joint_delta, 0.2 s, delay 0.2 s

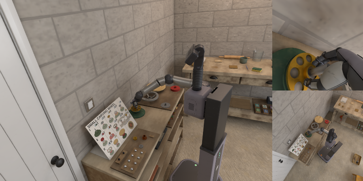R joints 103 -8 53 59 -99 -64 97, 611 88 77, 2 -2 -100, 92 -38 2, 33, tips 13 16 105, 20 61 106, 5 62 105, -8 35 47. Torso joints 784. Base. Camera -382 1022 976, 63 -62 -47, -73 -67 -11

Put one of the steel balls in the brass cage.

R576513542526546450463513t500494500i500508500m500507501r500499506 B500500500
